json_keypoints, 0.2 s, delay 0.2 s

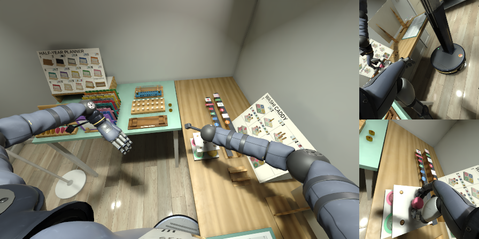R 577 -44 121, -1 -1 -100, 98 -21 -1, 38, tips 14 20 124, 24 73 126, 6 73 126, -10 40 66, -21 39 60. L 408 408 170, 0 0 -100, 38 92 0, 96, tips 15 34 108, 21 -127 110, 4 -128 111, -12 -128 107, -30 -123 86. Base. Head 12 50. Camera 125 16 799, 63 13 -77, 21 -98 0
{"right": {"points": [577.6, -42.9, 240.8, 548.4, -37.5, 121.0, 604.7, -49.7, 120.5], "thumb": [14.5, 20.4, 124.2], "index": [23.7, 72.7, 125.8], "middle": [5.8, 73.3, 125.5], "ring": [-9.8, 40.1, 65.9], "little": [-21.0, 39.3, 59.5]}, "left": {"points": [408.2, 408.1, 289.6, 430.4, 461.7, 169.6, 386.2, 354.5, 169.6], "thumb": [15.1, 33.9, 108.5], "index": [21.2, -126.6, 109.5], "middle": [3.9, -128.0, 110.9], "ring": [-12.3, -127.8, 106.8], "little": [-29.9, -122.6, 86.5]}, "base": [0.0, 0.0, 0.000], "head": [0.208, 0.872]}

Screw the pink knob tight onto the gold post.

{"right": {"points": [577.0, -43.3, 241.7, 551.6, -57.9, 121.8, 601.6, -28.3, 121.7], "thumb": [14.6, 20.5, 124.2], "middle": [5.8, 73.8, 125.2], "ring": [-9.8, 40.0, 66.1], "little": [-21.6, 39.4, 59.0]}, "left": {"points": [408.1, 408.1, 289.9, 430.4, 461.7, 169.9, 386.2, 354.5, 169.8], "thumb": [15.1, 34.1, 109.3], "index": [21.3, -127.3, 109.8], "middle": [4.0, -128.1, 111.1], "ring": [-12.2, -128.6, 107.2], "little": [-29.4, -122.6, 86.5]}}
